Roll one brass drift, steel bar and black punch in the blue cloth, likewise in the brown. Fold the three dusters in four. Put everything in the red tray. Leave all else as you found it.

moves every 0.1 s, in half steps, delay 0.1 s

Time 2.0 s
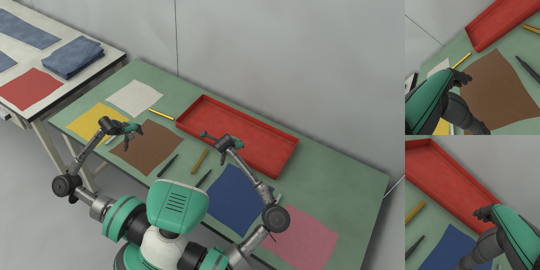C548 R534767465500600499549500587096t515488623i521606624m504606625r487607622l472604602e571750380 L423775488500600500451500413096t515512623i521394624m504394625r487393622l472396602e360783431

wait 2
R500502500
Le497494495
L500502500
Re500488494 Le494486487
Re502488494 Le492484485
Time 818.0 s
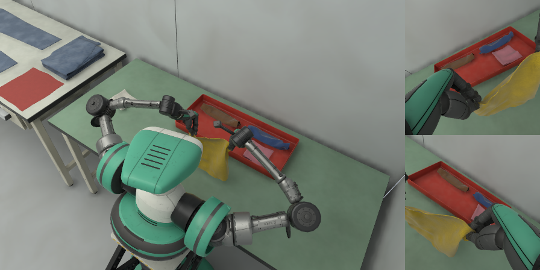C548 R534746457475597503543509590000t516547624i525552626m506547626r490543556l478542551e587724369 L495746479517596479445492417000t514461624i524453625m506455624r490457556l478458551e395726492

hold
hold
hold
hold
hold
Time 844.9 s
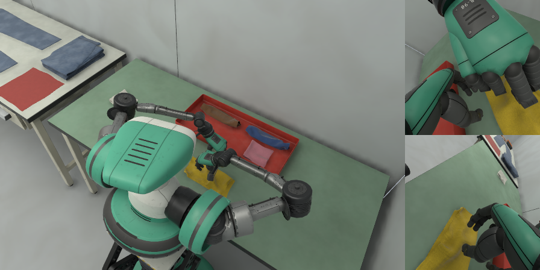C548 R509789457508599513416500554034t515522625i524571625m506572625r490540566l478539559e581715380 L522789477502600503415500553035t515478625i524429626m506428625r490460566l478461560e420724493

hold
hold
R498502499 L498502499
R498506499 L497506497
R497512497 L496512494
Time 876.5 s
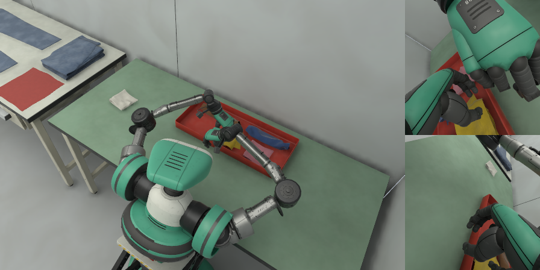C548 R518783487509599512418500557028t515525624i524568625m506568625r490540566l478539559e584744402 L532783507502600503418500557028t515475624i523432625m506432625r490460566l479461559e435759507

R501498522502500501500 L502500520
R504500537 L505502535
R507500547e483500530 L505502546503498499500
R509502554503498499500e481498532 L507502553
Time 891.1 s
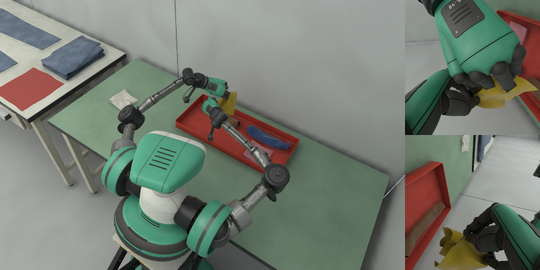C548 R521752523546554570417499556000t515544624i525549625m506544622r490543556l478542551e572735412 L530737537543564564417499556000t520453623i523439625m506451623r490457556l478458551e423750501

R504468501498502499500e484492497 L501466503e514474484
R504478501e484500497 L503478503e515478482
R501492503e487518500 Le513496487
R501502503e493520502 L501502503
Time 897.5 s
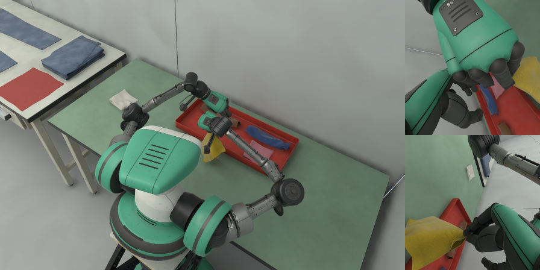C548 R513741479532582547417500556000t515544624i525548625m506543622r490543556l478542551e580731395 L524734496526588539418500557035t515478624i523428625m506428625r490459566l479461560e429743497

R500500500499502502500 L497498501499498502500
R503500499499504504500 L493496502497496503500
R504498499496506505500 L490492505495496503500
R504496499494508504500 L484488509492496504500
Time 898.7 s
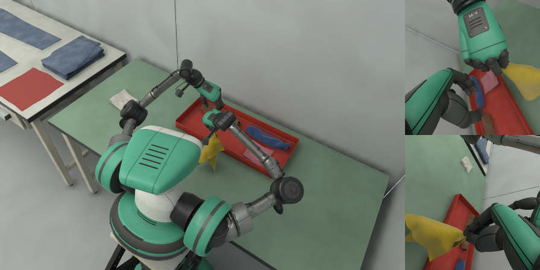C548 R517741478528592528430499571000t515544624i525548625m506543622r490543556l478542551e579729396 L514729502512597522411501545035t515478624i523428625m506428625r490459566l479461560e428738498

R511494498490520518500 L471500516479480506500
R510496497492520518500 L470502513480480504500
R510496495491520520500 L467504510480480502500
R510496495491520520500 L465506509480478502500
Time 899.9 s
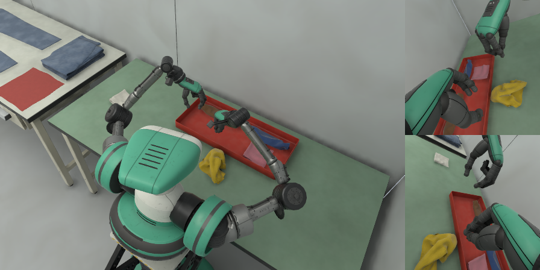C548 R522739474494600504469494595000t515547623i525550625m505546623r490541559l479541554e581732392 L494733506505598482400506500035t515478624i523428625m506428625r490459566l479461560e409743496

R506496494494520519500i500499500m500503502r499501499l500501499e508502484 L476514496480480502500
R508496494491520520500t501499500m500503502r500500501l500500501e508502484 L479516495480478502500
R508498494491520520500r500499502l500500502e504500487 L481516494478478501500
R508498494491520520500t500500499r500499502 L484516492478478501500
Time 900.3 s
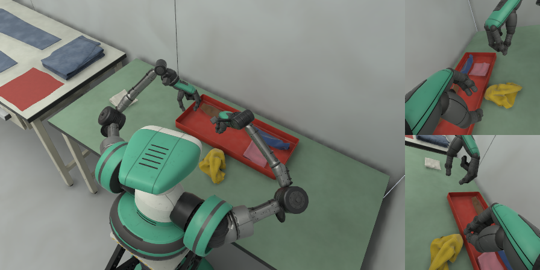C548 R523738473480598501483495598000t516545623i525551626m505547624r490542558l479541552e583733389 L489736505508595469401504485035t515478624i523428625m506428625r490459566l479461560e402745494

R506498494493520521500i499499500 L488516492481480500500
R506498494495520521500r500500501 L491518490482480496500
R508498494499518523500l501499501 L492516491482480492500
R508500494503516522500 L491518490482480490500
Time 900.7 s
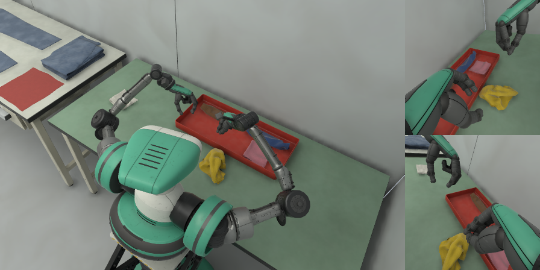C548 R524738472466594500498499600000t516545622i525552626m505547624r490541560l478541554e584734385 L486739503514590458405501470035t515478624i523428625m506428625r490459566l479461560e394747491

R508500494505516523500 L491520490483480488500
R506498494506516525500t501500500 L493520489483478488500
R506500494506514525500m499503502 L493522489481478487500
R508502494504514525500 L492524491481480487500
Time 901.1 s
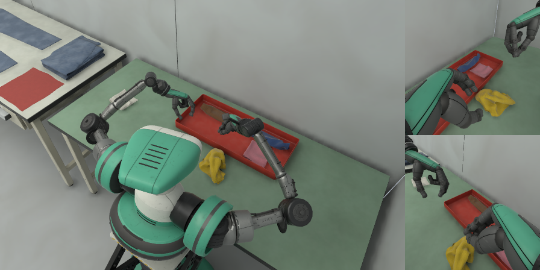C548 R525738471451587507510497599000t516544622i525551626m505548624r490541560l479540555e586738379 L485743501528582451410504456035t515478624i523428625m506428625r490459566l479461560e383748485

R508500494504516525500m500502501 L492524491483480488500
R506500494504516525500 L495524490482480490500
R504500493506516525500 L496526486482480490500
R504502493504516525500 L498528487480480489500e455402453
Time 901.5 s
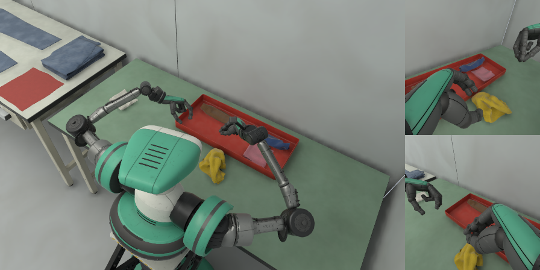C548 R526737470438577516521496598000t516544622i525551626m504550625r490541560l479540555e587742371 L484747499542573446418505443035t515478624i523428625m506428625r490459566l479461560e372742476

R506500494505514523500 L500526487482480490500e470402458
R506502496506514521500 L499524491485480489500e481428464
R503502497504512520500 L499522491486482491500
R503500497502510518500m500499499 L500520494488484492500
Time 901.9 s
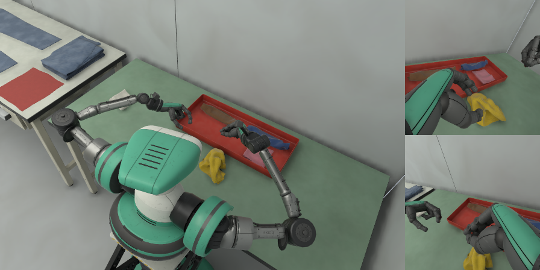C548 R526737469429565526532497595000t516544622i525551626m504550625r490541560l479540555e587745364 L485753496555563445427503432035t515478624i523428625m506428625r490459566l479461560e365724468

R501500496504508514500 L501518492490488492500
R503500497502508511500 L501516492491490495500
R501500498501506511500m501499500 L500510494493492496500
R503500499501506509500 L502508494495494496500
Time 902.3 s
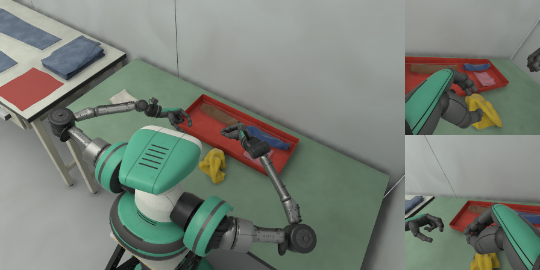C548 R527737469424556532539499592000t516544622i525551626m504550625r490541560l479540555e587746360 L485756495563556446434502425035t515478624i523428625m506428625r490459566l479461560e364720465

L501506498496496499500
R500500500 L501502498498498499500
hold
Rm500499499
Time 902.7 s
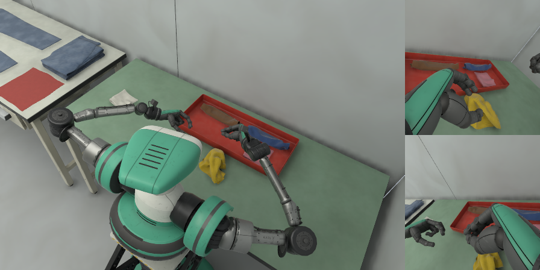C548 R527737469423553535541500591000t516544622i525551626m505550625r490541560l479540555e587747358 L485757494566553446437500423035t515478624i523428625m506428625r490459566l479461560e363720464

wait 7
R501504498499500497500i500500499
R501510498498500493500t501495500i501504500m500504500r500500502l500500501
R503518499496502488500t501486501i502513502m501513501r500500503l500499502
R501526498492502485500t501481501i501520501m500514500r500500504l500498503
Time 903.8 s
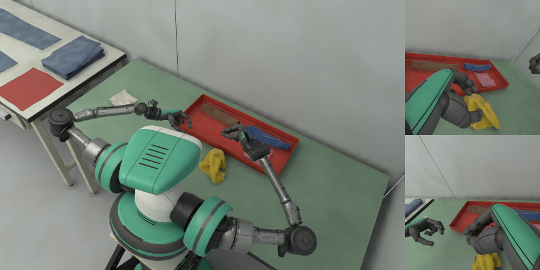C548 R527738469424555534541500591000t516542622i525550626m505550625r490541561l479540555e587747358 L485757494566553446437501423035t515478624i523428625m506428625r490459566l479461560e363720464

R501534496490502480500t500486501i501517501m500514500r500500502l501499503e502490507
R501540496489502477500i499511499m500508500r500500502
R501544496487504477500t499498500i499503498l500501501
R501544496487504477500r500499501l500501501
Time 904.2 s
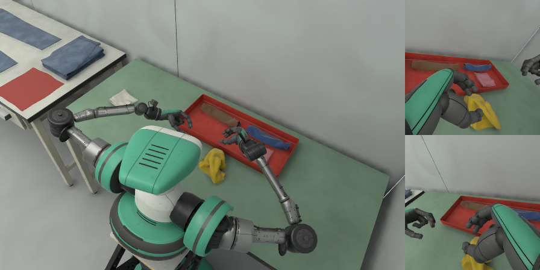C548 R528745468432566532542500591028t516525624i525569627m506567625r490541564l479538559e587745359 L485757494566553446437501423035t515478624i523428625m506428625r490459566l479461560e363720464

R501546496489502475500r500499501
R499548496489502475500
R497550495489502475500t499501501i499499500
R499550496487502475500
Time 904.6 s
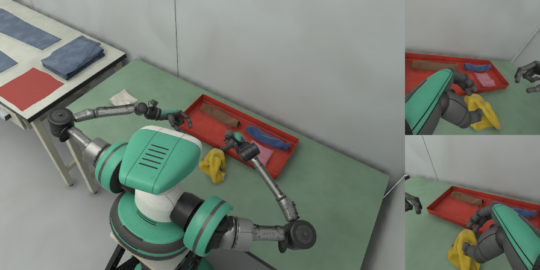C548 R528755467445579527544500590030t516524624i525569625m506568625r490540566l479539559e587746363 L485757494566553446437501423035t515478624i523428625m506428625r490459566l479461560e363720464

R499552496487502475500
R497554495487502475500
R497556495489504477500
R497556497489504477500e495504528
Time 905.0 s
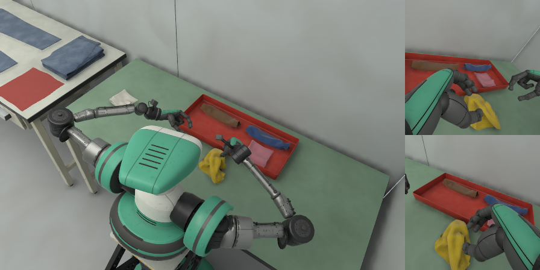C548 R529766466460590520545500589028t515525625i524568625m506568625r490540566l479539560e586747367 L485757494566553446437501423035t515478624i523428625m506428625r490459566l479461560e363720464

R497558497487504477500
R495560496487502475500
R494564494487502477500
R496564494487504477500 L500500500
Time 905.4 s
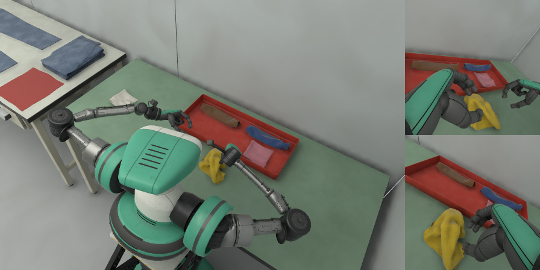C548 R529779465476596513547500588028t515525625i524568625m506568625r490540566l479539560e585749374 L485757494566553446437501423035t515478624i523428625m506428625r490459566l479461560e363720464

R497560495488504479500
R495552496491502482500
R495538496494500487500
R497526497495500490500
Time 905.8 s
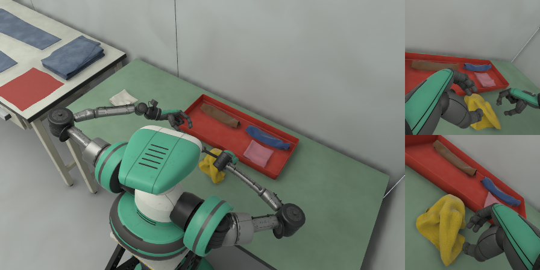C548 R528791464490599505549500587028t515525625i524568625m506568625r490540566l479539560e583753380 L485757494566553446437501423035t515478624i523428625m506428625r490459566l479461560e363720464

R499514497
hold
R500500500
R500500500
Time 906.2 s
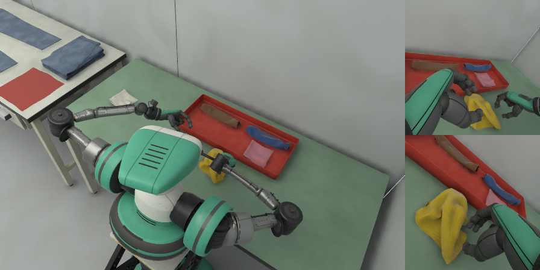C548 R528795463495600503549500587028t515525625i524568625m506568625r490540566l479539560e582754382 L485757494566553446437501423035t515478624i523428625m506428625r490459566l479461560e363720464

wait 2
R500502500t500499500i500501500m500501500
R503508499e499494502
R503514499499502497500
R503518499
R500522500
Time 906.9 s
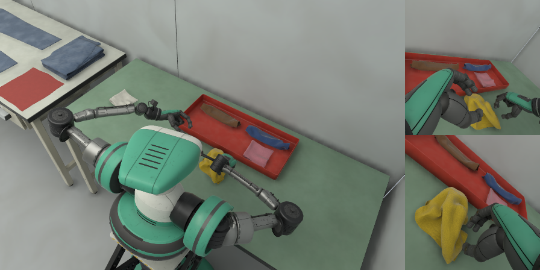C548 R528796463496600503549500587030t515524625i524569625m506569625r490540566l479539560e582754382 L485757494566553446437501423035t515478624i523428625m506428625r490459566l479461560e363720464

R500526500
R500528500
R498528499499498497500
R498526499
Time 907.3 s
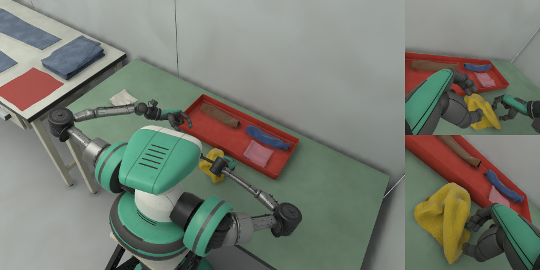C548 R528802463496600502550500587030t515524625i524569625m506569625r490540566l479539560e582756381 L485757494566553446437501423035t515478624i523428625m506428625r490459566l479461560e363720464

R497526501500500500500
R497524501
R497522503
R497516503
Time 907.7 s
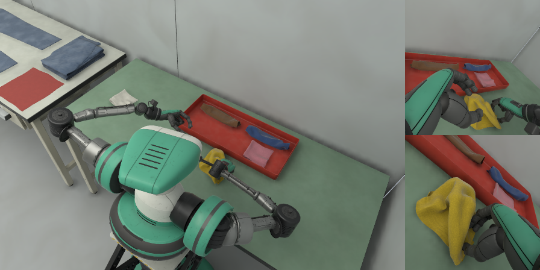C548 R528807463497600502549500587030t515524625i524569625m506569625r490540566l479539560e581758381 L485757494566553446437501423035t515478624i523428625m506428625r490459566l479461560e363720464

R497512501
R498510499
hold
Rt502500500
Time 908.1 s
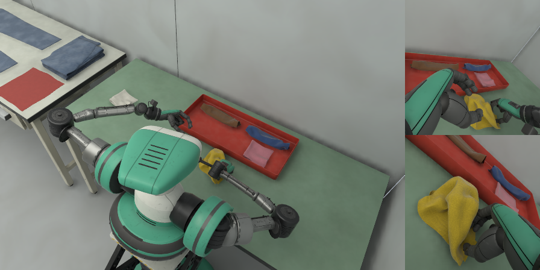C548 R527808464496600502549500587030t513525624i524569625m506569625r490540566l479539560e580759382 L485757494566553446437501423035t515478624i523428625m506428625r490459566l479461560e363720464

Rt503500500
Ri500499500
Rt502504501i500495500m500495500
hold
Ri500494500m500495500
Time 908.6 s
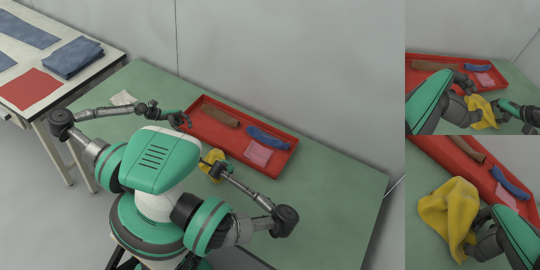C548 R527808464496600502549500587026t514526624i524566626m506567625r490540566l479539560e580759382 L485757494566553446437501423035t515478624i523428625m506428625r490459566l479461560e363720464

Rt501505500i500494500m500495500
Rt501506500i500494500m500495500
Rt501506500i500494500m500495500
Rt501506500i500494500m500495500
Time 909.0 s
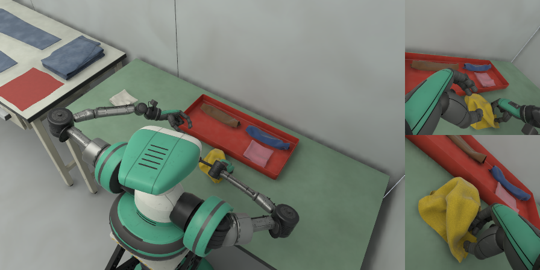C548 R527808464496600502549500587016t514529625i524559626m506560625r490540566l479539560e580759382 L485757494566553446437501423035t515478624i523428625m506428625r490459566l479461560e363720464

Rt501500499i500493499m500495500
Ri500492499m500495500
Ri500493499m500494499
Rt500501500i499494499m500494500
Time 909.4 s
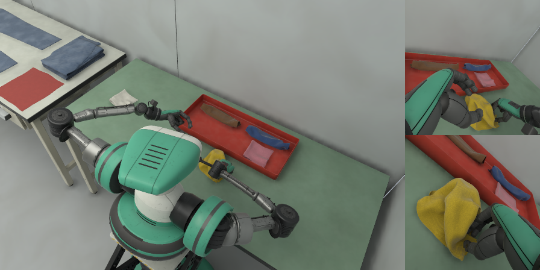C548 R527808464496600502549500587010t515529624i524553626m506556626r490540566l479539560e580759382 L485757494566553446437501423035t515478624i523428625m506428625r490459566l479461560e363720464

Ri499495499m500495500
Rt500501500m500494500
Rt500503500i499498500m500499499
Rt502519495i497492497m499493496r500500498l500500499
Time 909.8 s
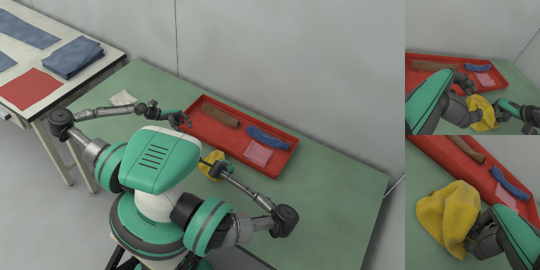C548 R527808464497600502549500587005t515529624i524548625m506549626r490540566l479539560e580759382 L485757494566553446437501423035t515478624i523428625m506428625r490459566l479461560e363720464

Rt503532487i495485493m499487491r500500497l500500497
Rt505539482i494482491m498483489r500500497
Rr500500497l501501497
Ri494482490m499483489r500500497
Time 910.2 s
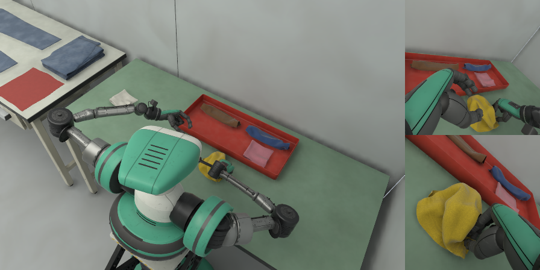C548 R527808464496600502549500587000t515533624i523547625m506549624r490540563l479539557e580759382 L485757494566553446437501423035t515478624i523428625m506428625r490459566l479461560e363720464

Rt505538481m498482489r500500497l501501498
Rt505539481r500500497l500500498
Rm498481489l500500498
Rr500501498l500500498
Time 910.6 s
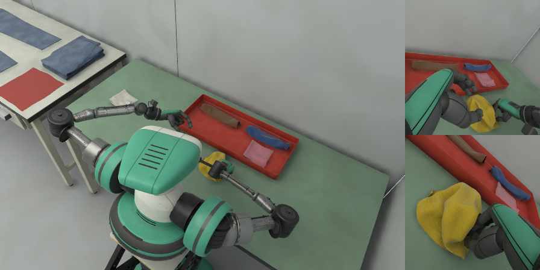C548 R527809464496600502549500587000t515533624i524548625m506549625r491540559l479540554e580759382 L485757494566553446437501423035t515478624i523428625m506428625r490459566l479461560e363720464

Rm498481488l500501498
Rr499501498
Rr499501499l500501499
Rl500501499
Rr500501499
Rr500501499
Rr500502499
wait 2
R500502500
R500496500
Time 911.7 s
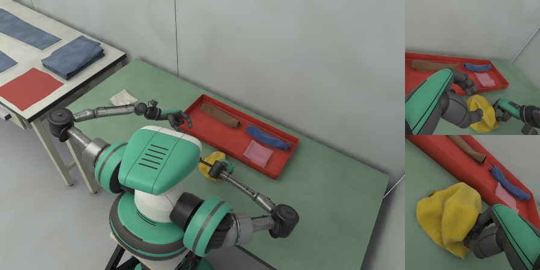C548 R527808464497600502549500587000t515533624i524548625m506548625r490543556l478542551e580759382 L485757494566553446437501423035t515478624i523428625m506428625r490459566l479461560e363720464

R499486502
R497476503
R497466503502500501500e504484508
R495462503e504480508
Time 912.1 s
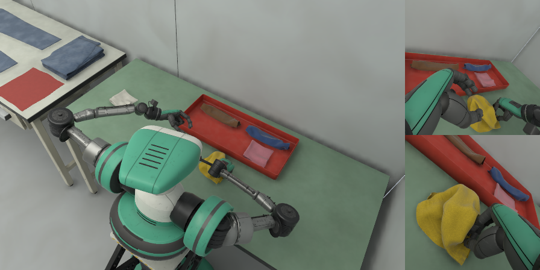C548 R527806464496600502549500587000t515533624i524548625m506548625r490543556l478542551e580759383 L485757494566553446437501423035t515478624i523428625m506428625r490459566l479461560e363720464

R497456503501500503500
R496452505
R496446505501500503500
R496440505
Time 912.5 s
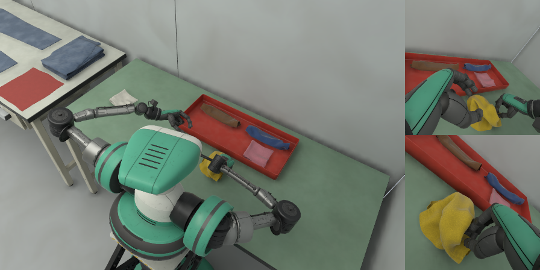C548 R526798465495600503549500587000t515533624i524548625m506548625r490543556l478542551e581755384 L485757494566553446437501423035t515478624i523428625m506428625r490459566l479461560e363720464

R496438505501500503500
R498438506501500504500
R499438504501500504500e502472511
R499438504501500504500e502470511
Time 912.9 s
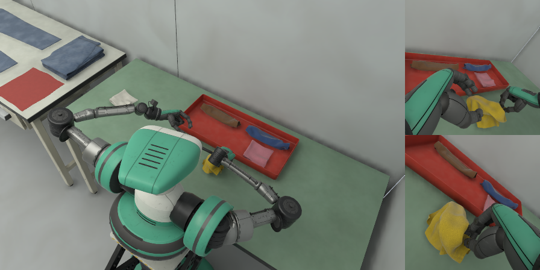C548 R526785466493600504549500587000t515533624i524547625m506548625r490543556l478542551e581751387 L485757494566553446437501423035t515478624i523428625m506428625r490459566l479461560e363720464

R499438504500500506500e502472511
R498438506500500506500
R498438506500500506500
R499436504501500504500
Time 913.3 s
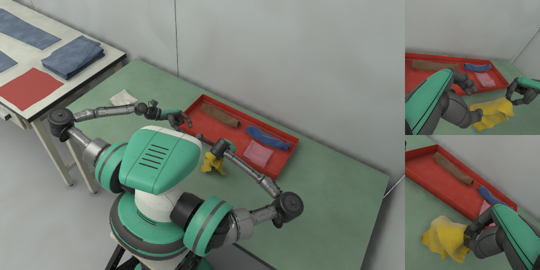C548 R525773467489599504550502587000t515533624i524547625m506548625r490543556l478542551e582745389 L485757494566553446437501423035t515478624i523428625m506428625r490459566l479461560e363720464

R499438504501500504500
R499438504503500505500
R501438504502500507500
R501438504500500506500
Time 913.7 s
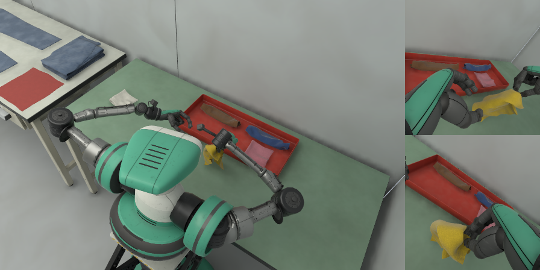C548 R525760468486599505549503587000t515533624i524547625m506548625r490543556l478542551e581741392 L485757494566553446437501423035t515478624i523428625m506428625r490459566l479461560e363720464

R501442503500500506500
R499448502501500504500e498472506
R501454503501500504500
R501458503
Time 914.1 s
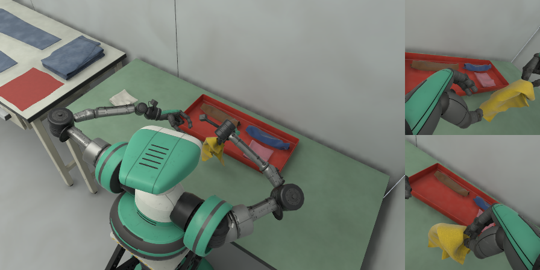C548 R525748469482598505549504587000t515533624i524547625m506548625r490543556l478542551e581736393 L485757494566553446437501423035t515478624i523428625m506428625r490459566l479461560e363720464

R501466503501500503500
R499472502501500503500
R500476500
R502482501
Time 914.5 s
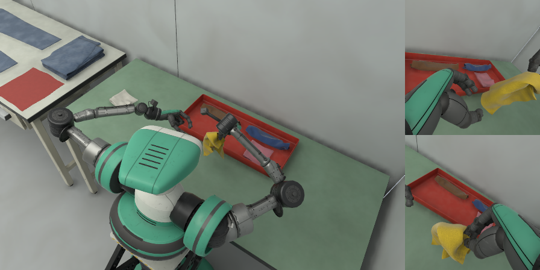C548 R525741470480598506549505587000t515533624i524547625m506548625r490543556l478542551e580732395 L485757494566553446437501423035t515478624i523428625m506428625r490459566l479461560e363720464

R500490500
R500496500499500502500
hold
hold
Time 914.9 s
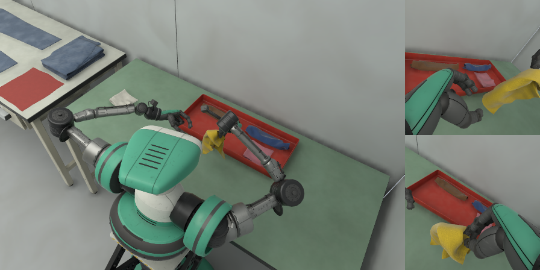C548 R525738470479598506549505587000t515533624i524547625m506548625r490543556l478542551e580731395 L485757494566553446437501423035t515478624i523428625m506428625r490459566l479461560e363720464

hold
hold
hold
hold
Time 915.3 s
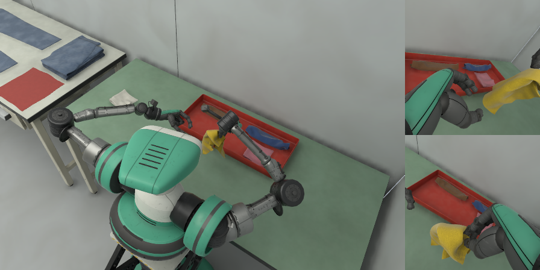C548 R525738470479598506549505587000t515533624i524547625m506548625r490543556l478542551e580731395 L485757494566553446437501423035t515478624i523428625m506428625r490459566l479461560e363720464

hold
hold
hold
hold
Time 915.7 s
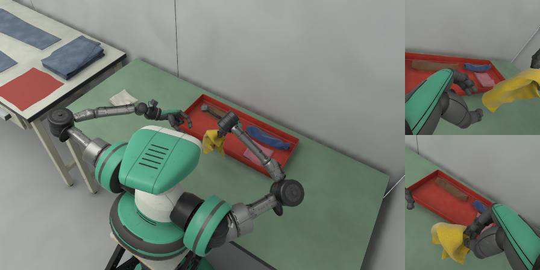C548 R525738470479598506549505587000t515533624i524547625m506548625r490543556l478542551e580731395 L485757494566553446437501423035t515478624i523428625m506428625r490459566l479461560e363720464

hold
hold
hold
hold
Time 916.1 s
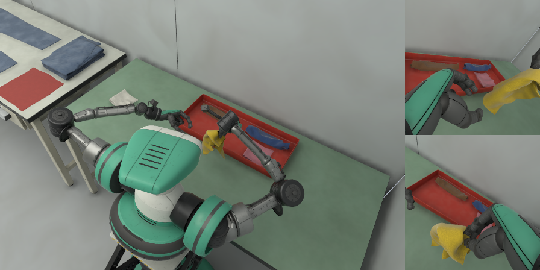C548 R525738470479598506549505587000t515533624i524547625m506548625r490543556l478542551e580731395 L485757494566553446437501423035t515478624i523428625m506428625r490459566l479461560e363720464

hold
hold
hold
hold
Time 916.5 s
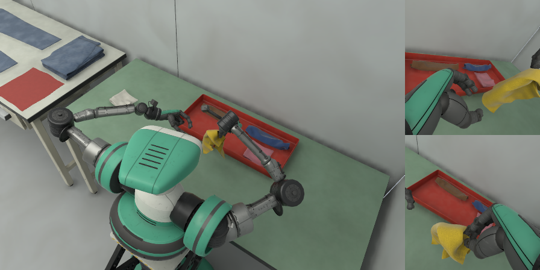C548 R525738470479598506549505587000t515533624i524547625m506548625r490543556l478542551e580731395 L485757494566553446437501423035t515478624i523428625m506428625r490459566l479461560e363720464

hold
hold
hold
hold
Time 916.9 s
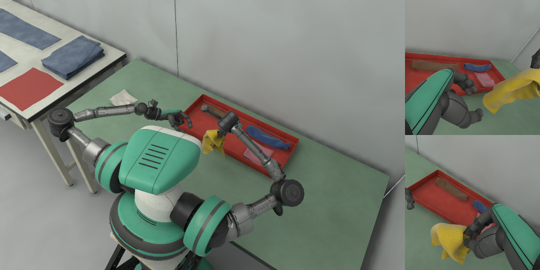C548 R525738470479598506549505587000t515533624i524547625m506548625r490543556l478542551e580731395 L485757494566553446437501423035t515478624i523428625m506428625r490459566l479461560e363720464

hold
hold
Lt500501500m500499500
R500500500500502500500 L502500501
R500500500500506500500 L504500499500498500500
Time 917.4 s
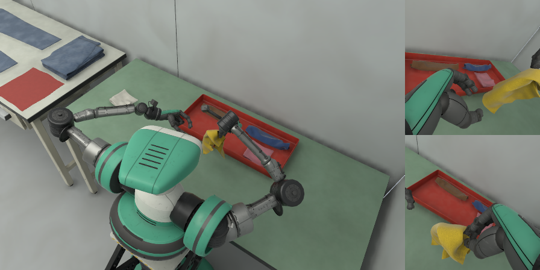C548 R525738470479598506549505587000t515533624i524547625m506548625r490543556l478542551e580731395 L485757494566553446437501423035t515478624i523428625m506428625r490459566l479461560e363720464

R500500500500510500500e500490500 L506500500
R500498500500512500500e501482498 L506502500500496500500
R500496500500516500500 L508502501
R500498500500518500500e498476499 L511500499500496500500
